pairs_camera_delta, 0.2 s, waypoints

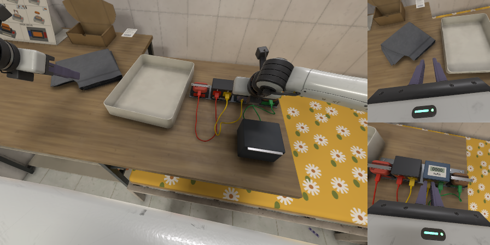R 228 -97 608, 10 3 99, 98 14 -10, 12. L -373 -157 517, 12 -7 99, 98 16 -11, 28. Base. Head 11 54. Camera 490, 0 -58 -81

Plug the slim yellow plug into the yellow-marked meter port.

R: position x=+0 y=+0 z=+0 rotation rx=+1.1 ry=+0.2 rz=-0.1 grip=-12 | L: position x=+0 y=+0 z=+1 rotation rx=-0.1 ry=+0.0 rz=+0.0 | base forward=+0 left=+0 turn_left=+0.0 | head pan=-0.3 tilt=-0.1
